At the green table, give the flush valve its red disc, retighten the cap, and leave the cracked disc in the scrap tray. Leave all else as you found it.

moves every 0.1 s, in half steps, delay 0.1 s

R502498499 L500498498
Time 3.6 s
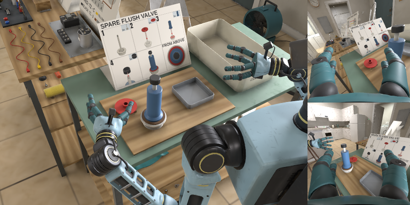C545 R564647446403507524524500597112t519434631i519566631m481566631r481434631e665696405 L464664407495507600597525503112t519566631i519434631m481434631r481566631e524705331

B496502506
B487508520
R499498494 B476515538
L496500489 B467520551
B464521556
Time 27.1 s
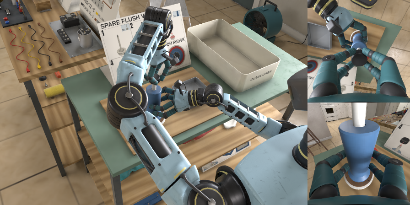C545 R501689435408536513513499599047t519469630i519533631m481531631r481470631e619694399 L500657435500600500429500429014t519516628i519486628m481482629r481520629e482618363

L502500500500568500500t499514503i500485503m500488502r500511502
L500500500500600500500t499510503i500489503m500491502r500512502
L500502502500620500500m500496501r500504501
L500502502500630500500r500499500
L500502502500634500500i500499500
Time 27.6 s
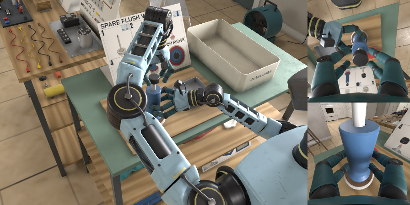C545 R501689435408536513513499599047t519469630i519533631m481531631r481470631e619694400 L500657435500600500402500479041t518529631i519472631m481471631r481532631e482619363

L500500500500634500500
L500500500500634500500
L500500500500636500500
L500502502500636500500
L500500502500636500500
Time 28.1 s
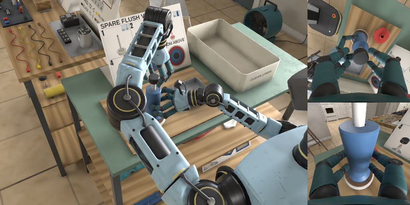C545 R501689435408536513513499599047t519469630i519533631m481531631r481470631e619694400 L500657435500600500428501569042t518529631i519471631m481471631r481529631e482621363

L500500502502636500500
L500502500502634500500
L500502500502634500500
L500502500500634500500
L500500500500636502500
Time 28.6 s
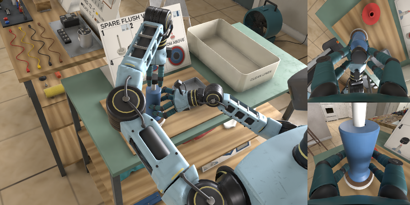C545 R501689435408536513513499599047t519469630i519533631m481531631r481470631e619694400 L500657435500600500516500599042t518529631i519471631m481471631r481529631e482622364

L500500502500636500500
L500500502500636500500
L500500502500636500500
L500502500500636500500
L500502500500636500500
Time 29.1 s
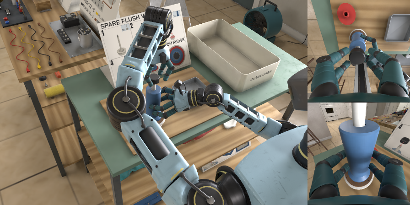C545 R501689435408536513513499599047t519469630i519533631m481531631r481470631e619694400 L500657435500600500591500542042t518529631i519471631m481471631r481529631e482623364

L500502500500636500500
L500500502500636500500
L500500502500634500500
L500500502500634500500
L500502500500634500500
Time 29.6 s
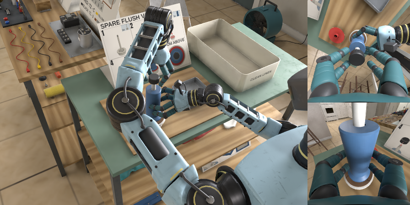C545 R501689435408536513513499599047t519469630i519533631m481531631r481470631e619694400 L500657435500600500580500440042t518529631i519471631m481471631r481529631e482624364

L500502500500628500500t500495499i500507499m500507499r500493499
L500502500500618500500t500495500i500505500m500505500r500496500
L500500502500594500500t500488500i500511500m500511500r500489500
L500500502500566500500t500495499i500507499m500507499r500493499
L500500502498538500500t500488496i500520493m500520493r500480493
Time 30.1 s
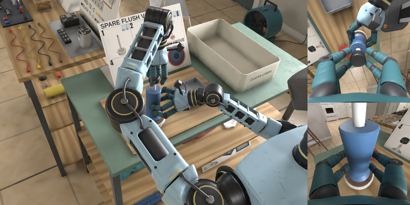C545 R501689435408536513513499599047t519469630i519533631m481531631r481470631e619694400 L500657435500600500520500402027t518521631i519478631m481478631r481522631e482624364

Lt500482491i500530485m500531484r500470485
Lt500480490i500531482m500535480r500467481
Lt500489494i500521488m500530483r500470484
Lt500493497i500518490m500529484r500472485
Lt500494498i500517491m500528485r500473486
L500498498500486498500t500495498i500516491m500527486r500473487
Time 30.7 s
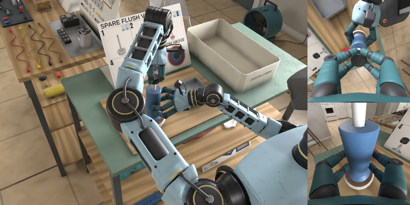C545 R501689435408536513513499599047t519469630i519533631m481531631r481470631e619694399 L500657435500600499508500400003t519510626i519491627m481482629r481518629e482624365

L500498498500460498500
L500498498500428500500i500515491r500474487e499492496
L502498500500398500500r500473486
L500498500500378500500
L500498498502366500500m500526487
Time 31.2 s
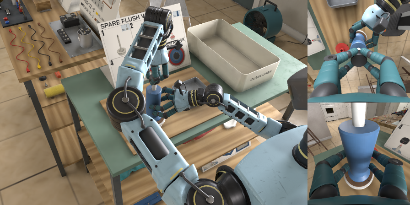C545 R501689435408536513513499599047t519469630i519532631m481531631r481470631e619694399 L500657435500600499547500412004t519511626i519491627m481482629r481518629e482623365

L500498498502362500500
L500498498500360500500t499495498
L500498498500360498500
L500498498500360498500
L500498498500360500500i500515492
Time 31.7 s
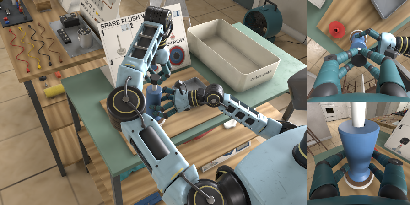C545 R502689435407536513513499599047t519469630i519532631m481531631r481470631e619694399 L500657435500600500599500489004t519511627i519491627m481482629r481518629e482623364

L502498500500360500500
L502498500500360500500
L502498500500362500500
L502498499500362500500
L502498499500360500500
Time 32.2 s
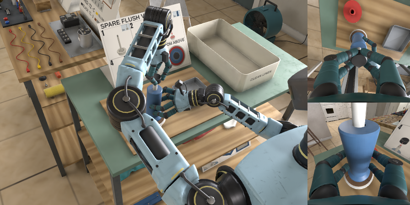C545 R502689435407536513513499599047t519469630i519533631m481531631r481470631e619694399 L500656435500600500556500583004t519511627i519491627m481482629r481518629e482622364

L502498500500360500500
L502498500500360500500
L502498500500362500500t500495498e502488499
L502498500500362500500
L502498500500360498500
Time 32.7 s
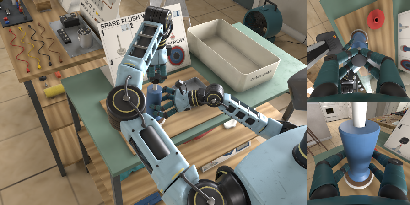C545 R502689435407536513513499599047t519469630i519533631m481531631r481470631e619694399 L500656435500600500472500596004t519511627i519491627m481482629r481518629e482621364

L504498501500360498500
L503498503500360498500
L501498502498360500500i501514492r501473486
L501498502498360500500i501514492r501473486
L501498502500360500500i501514492r501473486
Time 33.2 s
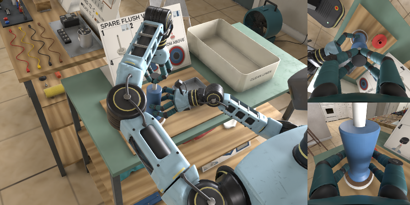C545 R502689435407536513514500599047t519469630i519533631m481531631r481470631e619694399 L500656435500600500404500529004t519511627i519491627m481483629r481518629e482620363

L501498502500362498500i501514492
L501498502500362498500i501514492r501474486
L501498502500378498500t500498499i500507496m500514494r500486494
L501498502500406500500t500499500i500499500m500499500r500499500
L501498502500442500500t500502500i500498500m500498500r500502500
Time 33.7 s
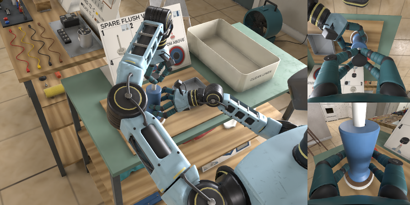C545 R501689435408536513513499599047t519469630i519533631m481531631r481470631e619694399 L500656435500600500419500441004t519512627i519491627m481483629r481520629e482619363

L501498502500476498500t500504500i500496500m500496500r500503500
L501498502500514498500t500511502i500487502m500491501r500508501
L500500500500552500500t499515503i500482503m500490501r500509501
L500500500500586500500t499516503i500484503m500493501r500510501
L500502500500610500500t500508502i500491502m500496501r500503501
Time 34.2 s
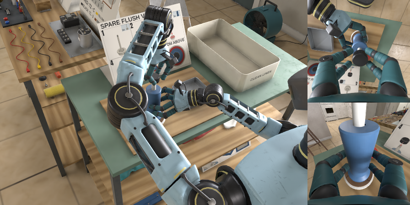C545 R501689435408536513513499599047t519469630i519533631m481531631r481470631e619694399 L500656435500600500419500441031t519524629i519478629m481474630r481528630e482618363

L500500502500624500500t500502501
L498502501500632500500r500498500
L500500502500634500500i500499501
L500502500500636502500
L500502500500636502500
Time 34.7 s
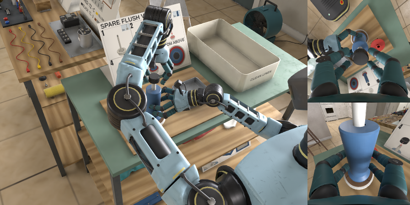C545 R501689435408536513513499599047t519469630i519533631m481531631r481470631e619694399 L500656435501600500404500527041t519529631i519471631m481471631r481530631e482620363

L500500500500636502500
L500500500500636500500
L500500502500636500500
L500502502500636500500
L500502502500634500500
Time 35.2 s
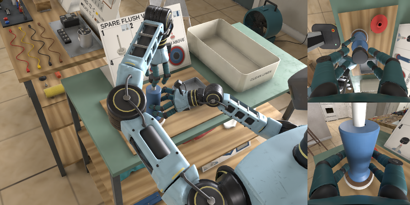C545 R501689435408536513513499599047t519469630i519533631m481531631r481470631e619694399 L500656435500600500469500595042t519529631i519471631m481471631r481529631e482621364

L500502500500634500500
L500500500500634500500
L500500500500636500500
L500500502500636500500
L500500502500636500500
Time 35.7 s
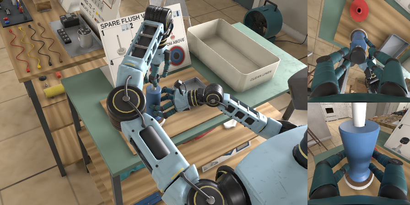C545 R501689435408536513513499599047t519469630i519533631m481531631r481470631e619694399 L500656435500600500568500573042t519529631i519471631m481471631r481529631e482622364

L500500502500636500500
L500502500500636500500
L500502500500636500500
L498502500500636500500
L498500500500634500500
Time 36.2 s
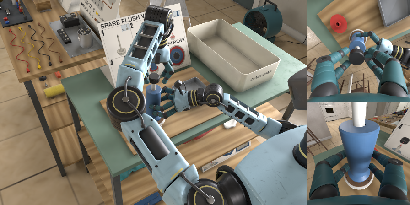C545 R501689435408536513513499599047t519469630i519533631m481531631r481470631e619694399 L500656435500600500600500494042t519529631i519471631m481471631r481529631e482623364

L500500502500634500500
L500500502500634500500
L500502502500632500500t500498500i500504500m500504500r500497500
L500502500500626500500t500493499i500511498m500511498r500489498
L500502500498606500500t500490500i500510500m500510500r500490500
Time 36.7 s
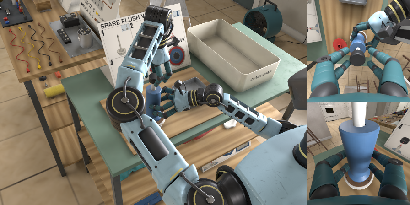C545 R501689435408536513513499599047t519469630i519533631m481531631r481470631e619694399 L500656435500600500545501411037t519527631i519474631m481474631r481527631e482624364

L500500500498580500500t500497499i500505499m500505499r500495499
L500500502500552500500t500490497i500516494m500517494r500485495
Lt500483492i500528486m500529485r500473487
Lt500478490i500533481m500535480r500467482
Lt500485493i500526485m500532482
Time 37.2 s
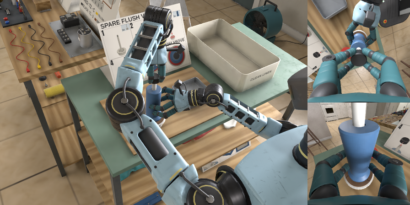C545 R502689435408536513513499599047t519469630i519533631m481531631r481470631e619694399 L500656435500600500509500400009t519513627i519488627m481484629r481517629e482624365

L502498499
Lt499490495i500523486m500529483r500470484
Li500522487m500528484r500471485
L502498500500496498500t499491496i500521488m500527485r500472486
L500498500500474498500r500473486
L502498499500448498500m500526486
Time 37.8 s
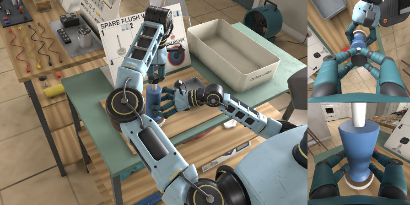C545 R502689435408536513513499599047t519469630i519533631m481531631r481470631e619694399 L500656435499600500508500400006t519511626i519489627m481484629r481517629e482624365

L502498499500416500500t500491496i500520488
L502498499500392500500e501490496
L502498500500376498500t499492496i500520489r500474487
L500498500500368498500
L500498500500366498500
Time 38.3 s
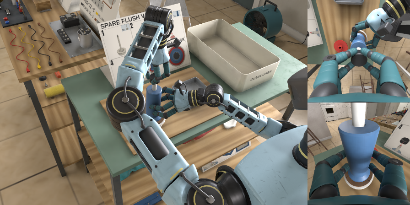C545 R502689435408536513513499599047t519469630i519532631m481531631r481470631e619694399 L500656435499600500561500420006t519511626i519489627m481484629r481517629e482623364

L500498498500366500500i500519489
L502498499500366500500i500520489
L502498499500366500500
L502498500500366500500
L502498500500366500500
